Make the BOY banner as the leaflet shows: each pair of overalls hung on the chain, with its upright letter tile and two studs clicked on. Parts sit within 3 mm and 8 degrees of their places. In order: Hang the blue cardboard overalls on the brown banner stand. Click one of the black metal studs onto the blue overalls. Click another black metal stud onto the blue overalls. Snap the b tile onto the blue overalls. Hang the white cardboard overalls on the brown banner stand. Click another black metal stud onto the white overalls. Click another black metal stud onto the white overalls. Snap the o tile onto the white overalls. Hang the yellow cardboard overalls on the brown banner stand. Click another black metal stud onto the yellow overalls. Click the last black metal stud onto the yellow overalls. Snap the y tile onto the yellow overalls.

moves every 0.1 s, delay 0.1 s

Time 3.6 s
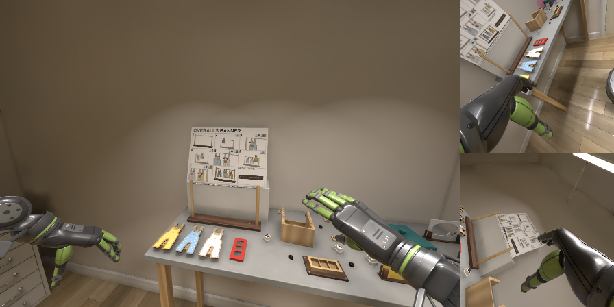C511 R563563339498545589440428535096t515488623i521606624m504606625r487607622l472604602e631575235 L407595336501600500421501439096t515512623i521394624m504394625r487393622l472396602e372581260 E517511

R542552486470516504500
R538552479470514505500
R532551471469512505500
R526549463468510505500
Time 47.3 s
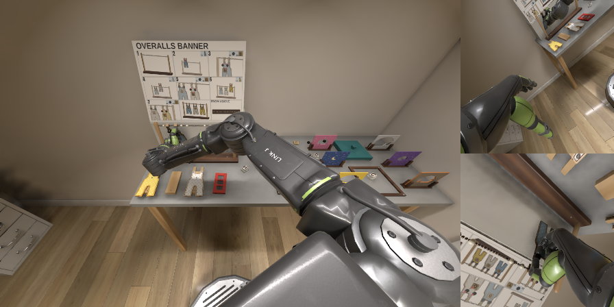C544 R443598390499462593495593537004t519533606i519559608m507545563r490543556l478542551e508561332 L358582239500600501490501400096t515512623i521394624m504394625r487393622l472396602e389569161 E470544

hold
R503496507
R503498502
R503499499
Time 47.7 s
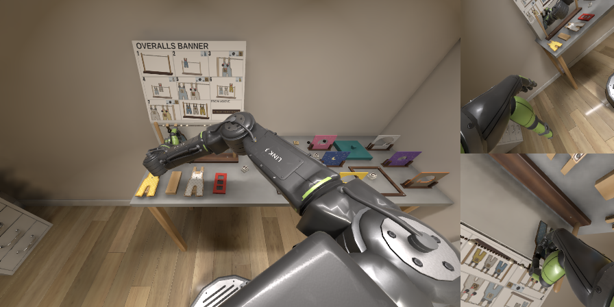C544 R443598389499462593495592538004t519533606i519559608m507545563r490543556l478542551e509561332 L358582239500600501490501400096t515512623i521394624m504394625r487393622l472396602e389569161 E470544

R503500496
R503500496
hold
hold
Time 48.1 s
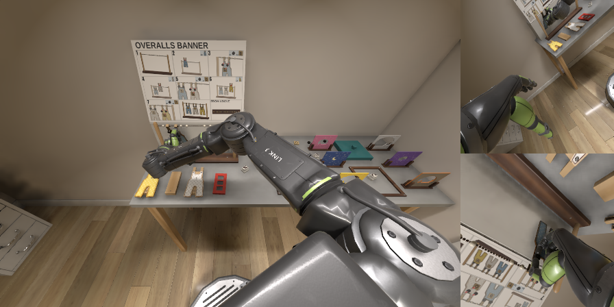C544 R443598388500462592495592538004t519532607i519558609m507545563r490543556l478542551e509561331 L358582238500600501490501400096t515512623i521394624m504394625r487393622l472396602e389569160 E470544

hold
hold
hold
R501499498
R500499497
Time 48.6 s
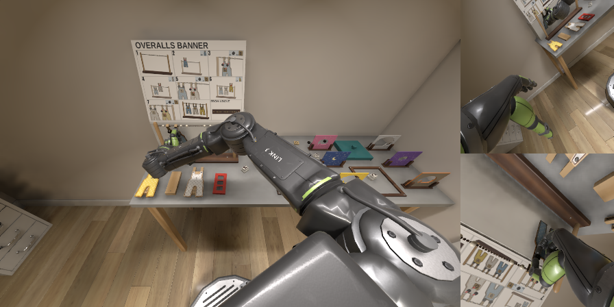C544 R443598388500462592495592538004t519532607i519558609m507545563r490543556l478542551e509561331 L358582238500600501490501400096t515512623i521394624m504394625r487393622l472396602e389569160 E470544

hold
hold
hold
Rt500510495i501490495
Rt500500499i500499500
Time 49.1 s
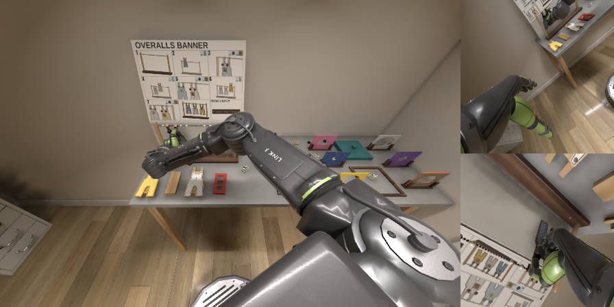C544 R443598387500462592495592538004t519532607i519558609m507545563r490543556l478542551e508561331 L358582238500600501490501400096t515512623i521394624m504394625r487393622l472396602e389569160 E470544

Rt500498500i500502500
Rt500495501i500504499
Rt499494501i499508499m500499503r500499502l500499501
Rt499497499m500499506r500497503l501497503
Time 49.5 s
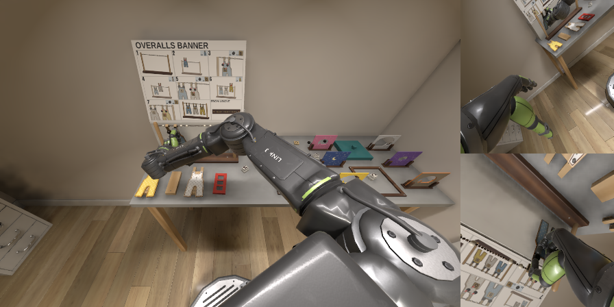C544 R443598387500462592495592538007t519530607i519560609m507545563r490543556l478542551e508561331 L358582238500600501490501400096t515512623i521394624m504394625r487393622l472396602e389569160 E470544

Rt499501499i499503500m500500507r500498506l500499504
Rm500500506r500499504l500499503
R502498499497500500500m500500505l501499505
R502497496491500500500m500500504r500500502
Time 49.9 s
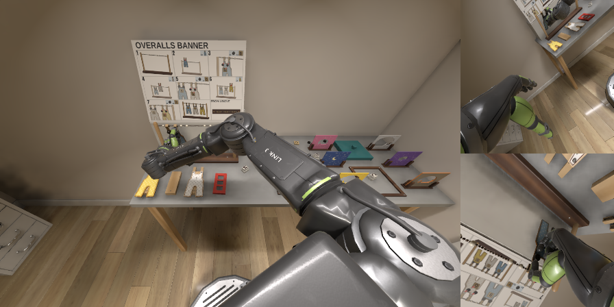C544 R443598387500462592495592538012t518528607i518566608m507544570r490540561l478540555e508561331 L358582238500600501490501400096t515512623i521394624m504394625r487393622l472396602e389569160 E470544

R502496495487500500500r500500502l501500504
R501496495486500500500r500500502l500500502
R501497494488500500500r500500502
R501497492491500500500r500500502
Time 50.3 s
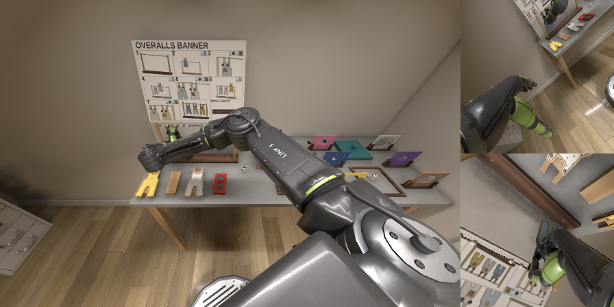C544 R443598385499480598495598520011t518529607i518566608m507544574r490540564l479539559e512557333 L358582238500600501490501400096t515512623i521394624m504394625r487393622l472396602e389569160 E470544

R501498490494500500500r500500502
R502499487
R503500483499501501500t499493501i499506499
R503500479499501501500
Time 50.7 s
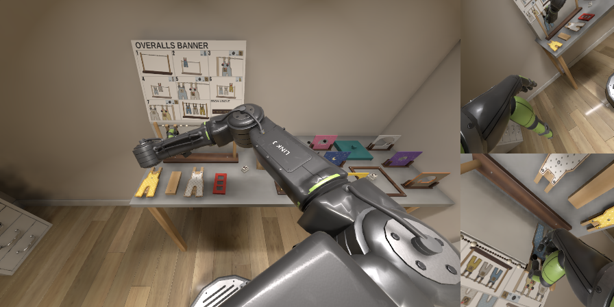C544 R443598381499488599495599512011t518529607i518566608m507544574r490540566l479539560e512556333 L358582238500600501490501400096t515512623i521394624m504394625r487393622l472396602e389569160 E470544

R513500476496500504500e510495505
R532500474491500508500t500498499
R552501481487500512500
R564502492484501515500t500500499
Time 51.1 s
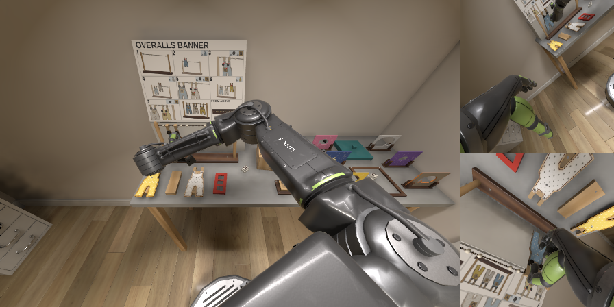C544 R452599370499498600487599502021t517522607i517572607m507544574r490540566l479539560e527554339 L358582238500600501490501400096t515512623i521394624m504394625r487393622l472396602e389569160 E470544

R569503500481502517500
R569503503479504518500
R568503504478506519500
R567503505477507519500e590500476
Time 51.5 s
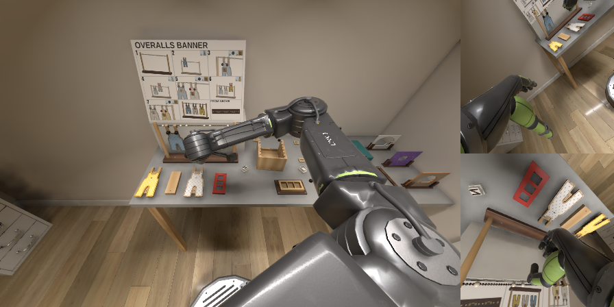C544 R481602369500527596461589475021t517522607i517572607m507544574r490540566l479539560e566555338 L358582238500600501490501400096t515512623i521394624m504394625r487393622l472396602e388569160 E470544

R567504506477509519500e583499466
R566504507477511519500e574500459
R566506508476512518500
R566506510476514517500
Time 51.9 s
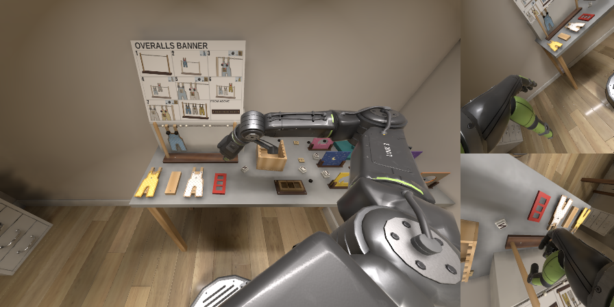C544 R506605371500555584437565458021t517522607i517572607m507544574r490540566l479539560e592555326 L357582238500600501490501400096t515512623i521394624m504394625r487393622l472396602e388569160 E470544

R565507511477516515500
R565509512477517513500
R564509512477518512500
R565510513477518510500
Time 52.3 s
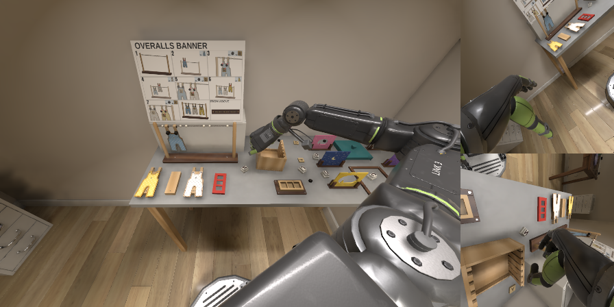C544 R535610375500581559415532457021t517522607i517572607m507544574r490540566l479539560e609555309 L357582238500600501490501400096t515512623i521394624m504394625r487393622l472396602e388569160 E470544

R565511513478518508500
R566512514478519507500
R563515513480518505500
R559518512482516502500
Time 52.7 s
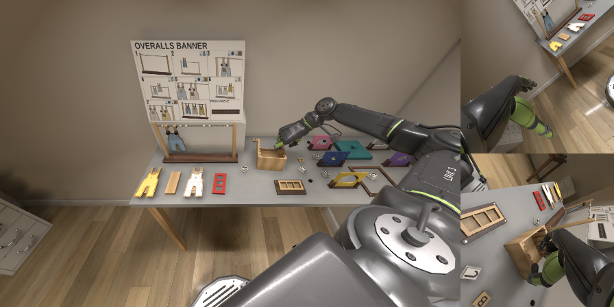C544 R567616380499597525402505480021t517522607i517572607m507544574r490540566l479539560e610556307 L357582238500600501490501400096t515512623i521394624m504394625r487393622l472396602e388569160 E470544

R553525511484514501500
R540536509487512500500
R526541506490509499500e474516527
R512535502495505499500
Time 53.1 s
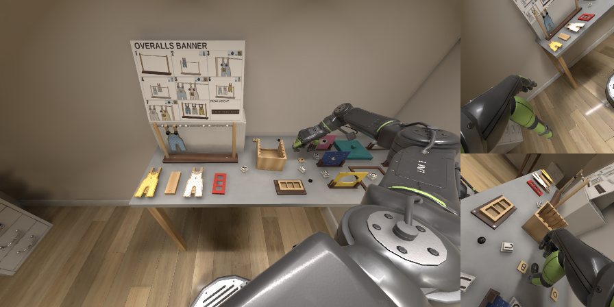C544 R588630383499600502400499499021t517522607i517572607m507544574r490540566l479539560e601562317 L357582238500600501490501400096t515512623i521394624m504394625r487393622l472396602e388569160 E470544

R503521501
R501510499
hold
hold
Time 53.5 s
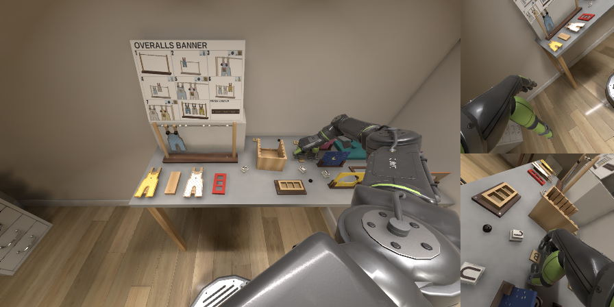C544 R590638383499600500400499502021t517522607i517572607m507544574r490540566l479539560e599564319 L357582238500600501490501400096t515512623i521394624m504394625r487393622l472396602e388569160 E470544

hold
hold
hold
R499499501
hold
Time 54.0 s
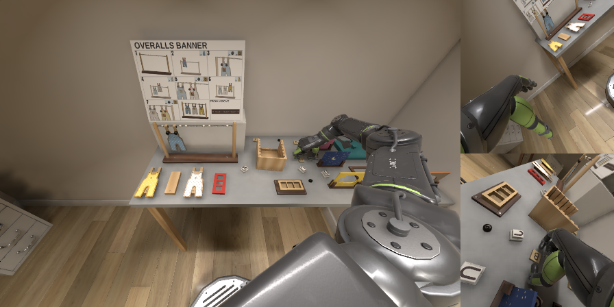C544 R590638383500600500400500502021t517522607i517572607m507544574r490540566l479539560e599564319 L357582238500600501490501400096t515512623i521394624m504394625r487393622l472396602e388569160 E470544

hold
hold
R498502500
R497505501500499500500
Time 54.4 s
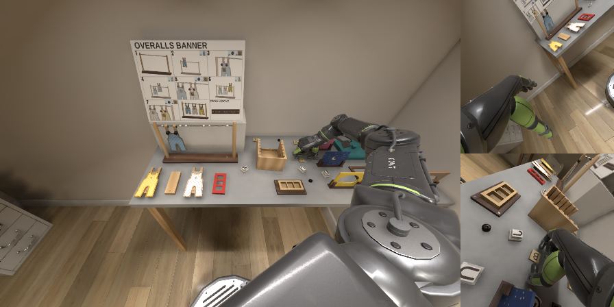C544 R590638384500600500400500502021t517522607i517572607m507544574r490540566l479539560e598564320 L357582238500600501490501400096t515512623i521394624m504394625r487393622l472396602e388569160 E470544

R497507501
R498508501
R499506501
R499503500
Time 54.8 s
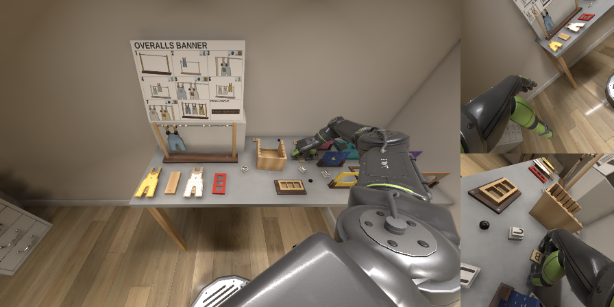C544 R588642384500600500400500501021t517522607i517572607m507544574r490540566l479539560e596567321 L357582238500600501490501400096t515512623i521394624m504394625r487393622l472396602e388569160 E470544

R500501499
Ri500501501
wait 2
R501499499500500499500
R501498498t500506500i500495501
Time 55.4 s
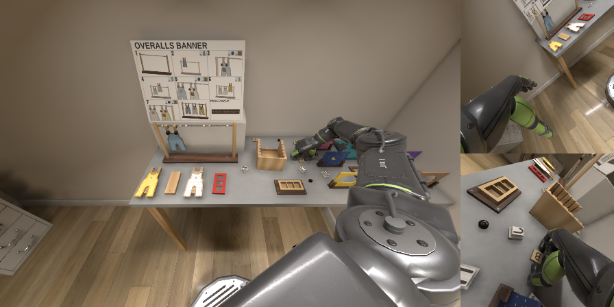C544 R588642385500600500400500501021t517522606i517572607m507544574r490540566l479539560e595567322 L357582238500600501490501400096t515512623i521394624m504394625r487393622l472396602e388569160 E470544

R501498498t500507500i500498500
Rt500505498i501495498m500500498r500500498l500500498
Rt501507497i502492497m500500497r500500497l501500497
Rt501507497i502492497m500500497r500500497
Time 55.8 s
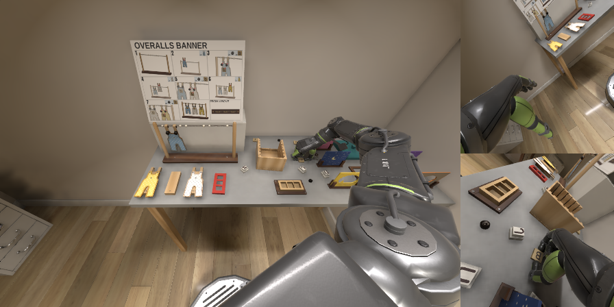C544 R589642384501600500400501501012t517528605i517567606m507544573r490540565l478539558e596567321 L357582238500600501490501400096t515512623i521394624m504394625r487393622l472396602e388569160 E470544

Rt501507498i501493498m500500497r500500497l501501497
R500497500t501508497i501492497m500500497r500500497
R500489500t501509497i501491497m500500497r500500497l500501498
R499479499500499500500t500509497m500500497r500500497l500500498
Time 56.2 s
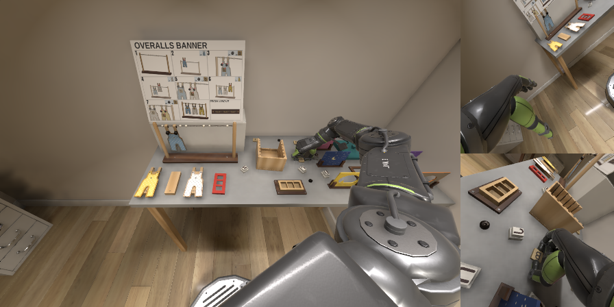C544 R589641384501600500400501501011t518529606i518566607m507544569r490540561l479540555e596566321 L357582238500600501490501400096t515512623i521394624m504394625r487393622l472396602e388569160 E470544

R493465498504496500500i501490497m500500497l500500498
R485455496508493500500t500510496m500500497r500501497l500501498
R471458492511490499500
R457466490513488499500m500501498l500501499
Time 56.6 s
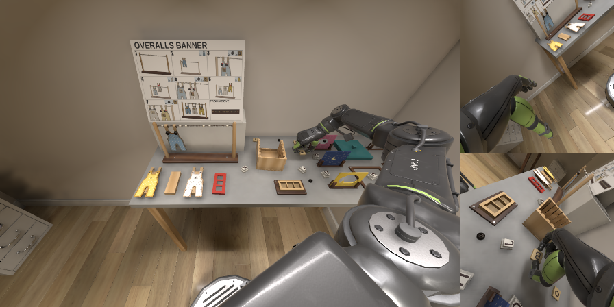C544 R584625384501600508400501493011t518529606i517566608m507544565r490541558l479541552e604559315 L357582238500600501490501400096t515512623i521394624m504394625r487393622l472396602e388569160 E470544

R447475488515486498500
R440483487517484497500i502490495m500501498r500501499l500501499
R437487486518482496500
R437488486519482495500
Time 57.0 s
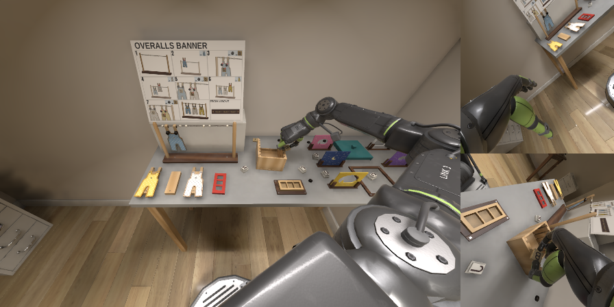C544 R560615380502594533404511473011t518529606i517566608m507545563r490541556l478542551e610556307 L357582238500600501490501400096t515512623i521394624m504394625r487393622l472396602e388569160 E470544

R437489486520482493500r499502499
R437490486520482491500
R438491488521483489500
R438493488522484488500
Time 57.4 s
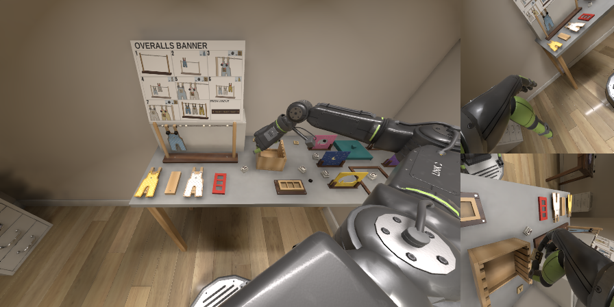C544 R532610375501580560418535455011t518529607i518566608m507545562r490543556l478542551e608556311 L357582238500600501490501400096t515512623i521394624m504394625r487393622l472396602e388569160 E470544

R439495489521486487500
R439496490522486485500e454501539
R439497491522488484500
R439498492522489483500
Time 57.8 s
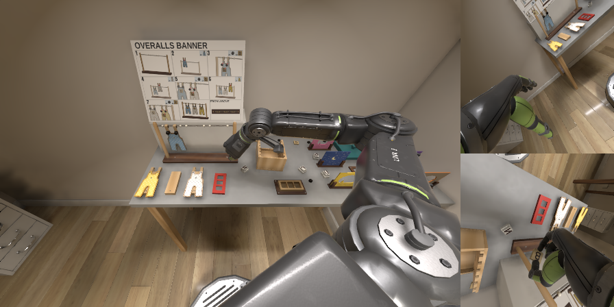C544 R501607371500552585442570458011t518529607i518566608m507545562r490543556l478542551e586557330 L357582238500600501490501400096t515512623i521394624m504394625r487393622l472396602e388569160 E470544

R438500492522491483500
R438501492522493483500
R438501493520494482500e413501514
R437502494520495482500e410501503
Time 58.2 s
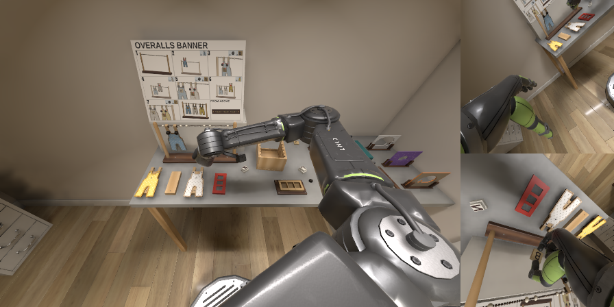C544 R476607368500526596465590475011t518529607i518566608m507545562r490543556l478542551e560559339 L358582238500600501490501400096t515512623i521394624m504394625r487393622l472396602e388569160 E470544

R437503496519497483500e410504491
R438504498517499484500e416506481
R444503507515500486500e428507475
R453503518513500489500e442508473
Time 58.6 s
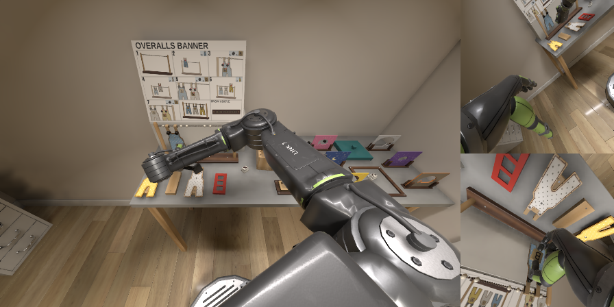C544 R448607367500499600490599501011t518529607i518566608m507545562r490543556l478542551e521561337 L358582238500600501490501400096t515512623i521394624m504394625r487393622l472396602e389569160 E470544

R472501524508500492500
R491500524503500496500
R502501517501499499500
R504501508
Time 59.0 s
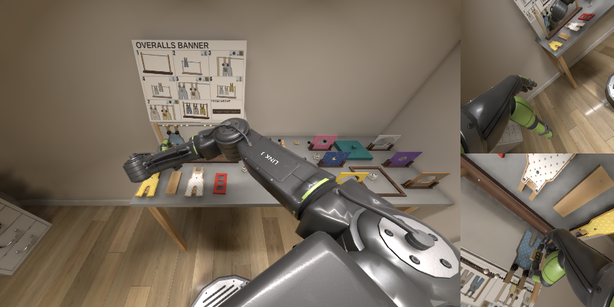C544 R437607377500488599499599512011t518529607i518566608m507545562r490543556l478542551e504563329 L358582238500600501490501400096t515512623i521394624m504394625r487393622l472396602e389569160 E470544

R503500502
hold
hold
hold
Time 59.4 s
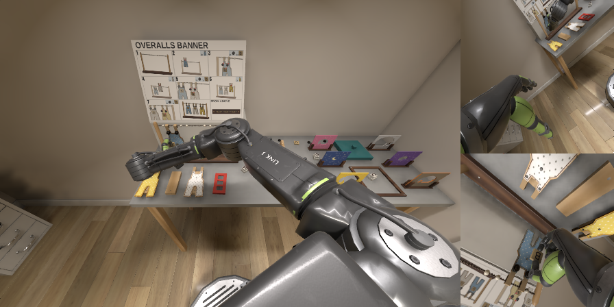C544 R437607377499488599499599512011t518529607i518566608m507545562r490543556l478542551e505563329 L358582238500600501490501400096t515512623i521394624m504394625r487393622l472396602e389569160 E470544

R503499501
R504500501
hold
R502499499
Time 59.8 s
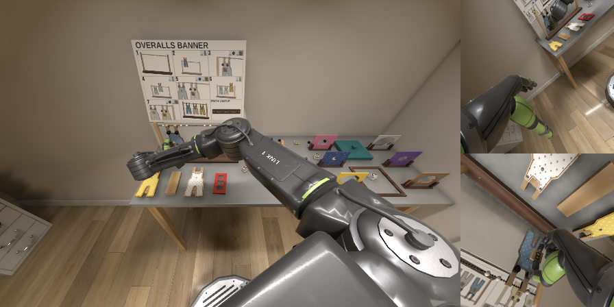C544 R438607378499488599499599512011t518529607i518566608m507545562r490543556l478542551e505563329 L358582238500600501490501400096t515512623i521394624m504394625r487393622l472396602e389569160 E470544

hold
hold
R502497505501500500500
R503496510502500500500
R503495512502500500500
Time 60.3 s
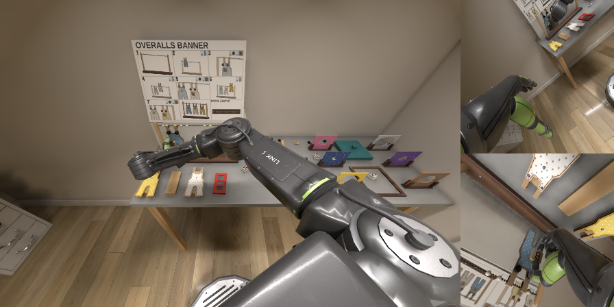C544 R438607379499487599500599513011t518529607i518566608m507545562r490543556l478542551e505563329 L358582238500600501490501400096t515512623i521394624m504394625r487393622l472396602e389569160 E470544

R502495512
R502496509
R502497507
R501498505
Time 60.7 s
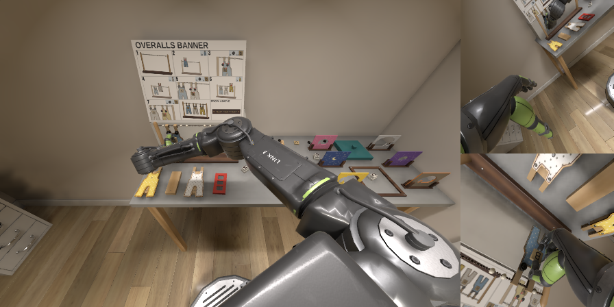C544 R438605384499486599500599514011t518529607i518566608m507545562r490543556l478542551e506563329 L358582238500600501490501400096t515512623i521394624m504394625r487393622l472396602e389569160 E470544

R501499505501500500500
R501500505504500500500
R501500506508500500500
R501500507511500500500
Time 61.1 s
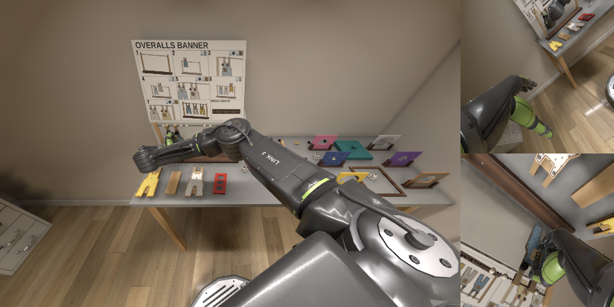C544 R438605387499479598500598521011t518529607i518566608m507545562r490543556l478542551e505564329 L358582238500600501490501400096t515512623i521394624m504394625r487393622l472396602e389569160 E470544

R501500507512500500500
R501500507511500500500
R501499506509499501500
R501499504506499501500e499509497
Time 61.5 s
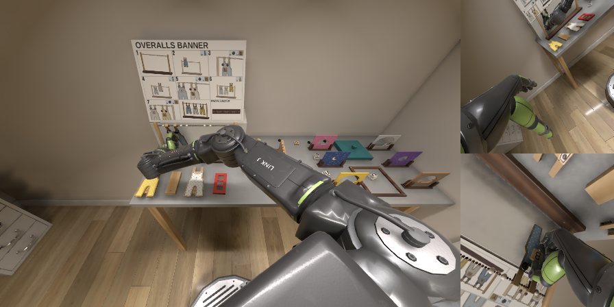C544 R438605390500465594500594535011t518529607i518566608m507545562r490543556l478542551e503567327 L358582238500600501490501400096t515512623i521394624m504394625r487393622l472396602e389569160 E470544

R501499502e500508498
Re500504499
R502498501
hold
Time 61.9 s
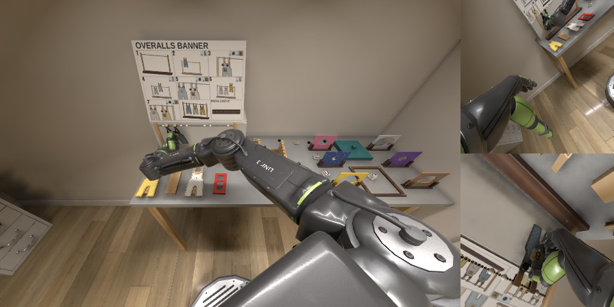C544 R438605391499462592499592538011t518529607i518566608m507545562r490543556l478542551e503570326 L358582238500600501490501400096t515512623i521394624m504394625r487393622l472396602e389569160 E470544

hold
R502498501500501499500t500511495i502489494
R502498503500501498500t500514494i502487493e497505497
R501497504e499506498
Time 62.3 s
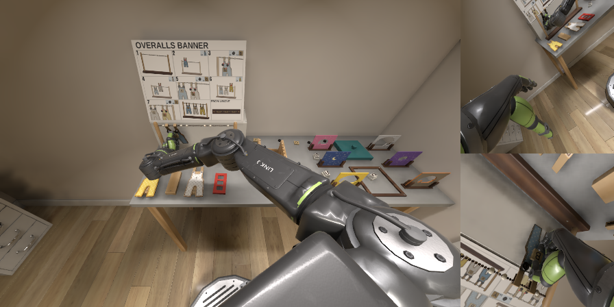C544 R438605391499462592501592538011t517529606i518566607m507545562r490543556l478542551e502570326 L358582238500600501490501400096t515512623i521394624m504394625r487393622l472396602e389569160 E470544

R502496506e499505499
R502495509i503486493
R502494511
R502494511
